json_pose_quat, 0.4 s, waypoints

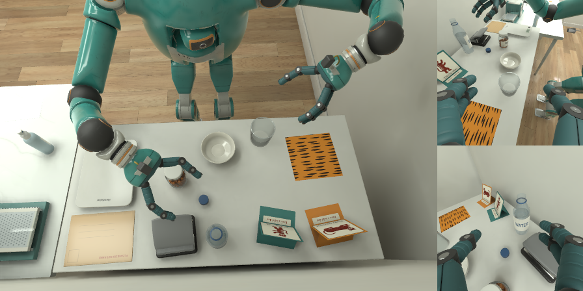R 666 -26 970, 46 73 -50, 82 -56 -7, 98, tips 0 -58 145, 12 57 146, -12 57 146. L 427 274 995, 23 -75 -62, -96 -29 -2, 113, tips 0 66 146, 12 -64 147, -12 -64 147. Camera 807 66 1572, -40 0 -92, 4 100 -2
{"right": {"position": [0.666, -0.026, 0.970], "rotation": [0.259, -0.774, -0.388, -0.428], "gripper": 0.098, "thumb": [0.000, -0.058, 0.145], "index": [0.012, 0.057, 0.146], "middle": [-0.012, 0.057, 0.146]}, "left": {"position": [0.427, 0.274, 0.995], "rotation": [0.253, 0.721, -0.541, 0.352], "gripper": 0.113, "thumb": [0.000, 0.066, 0.146], "index": [0.012, -0.064, 0.147], "middle": [-0.012, -0.064, 0.147]}}

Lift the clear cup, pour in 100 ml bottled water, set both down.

{"right": {"position": [0.706, -0.003, 0.937], "rotation": [0.166, -0.835, -0.323, -0.414], "gripper": 0.099}, "left": {"position": [0.438, 0.266, 0.938], "rotation": [0.242, 0.724, -0.564, 0.315], "thumb": [0.000, 0.066, 0.145], "index": [0.012, -0.065, 0.146], "middle": [-0.012, -0.065, 0.146]}}
